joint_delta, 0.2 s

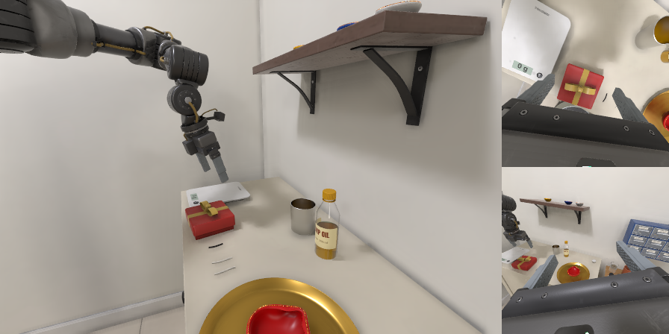R joints 45 36 -46 142 -32 -35 -121, 441 -9 416, 48 87 -7, 84 -43 33, 110. L joints 87 97 -107 133 -76 -30 6, 263 565 163, 14 25 -96, 88 -48 0, 108. Torso joints 828. Camera 652 75 365, -46 84 -30, 88 47 -5

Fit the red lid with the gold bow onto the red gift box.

R500501500501500500500500 L512504518495477529495500
